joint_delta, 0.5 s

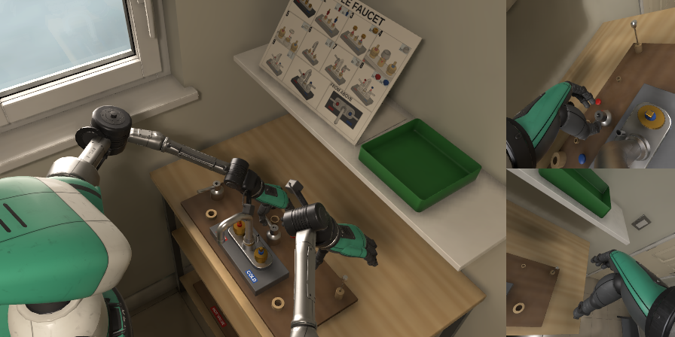R joints 101 17 -87 84 -118 82 -112, 570 27 327, 0 0 -100, 100 0 0, 96, tips 15 -12 123, 21 106 124, 4 106 125, -13 107 122, -28 104 102. L joints 79 69 -97 97 63 -37 31, 538 321 103, 0 -1 -100, -98 18 0, 37, tips 15 -21 125, 24 -73 125, 6 -73 125, -10 -40 66, -21 -39 60. Torso joints 304. Base. Camera 195 -479 1237, 22 65 -73, 95 -31 2

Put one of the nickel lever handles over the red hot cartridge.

R502500501501501502500500 L514486458478502527511499t500500499i500500500m500501500l500500500 T498 B500500500
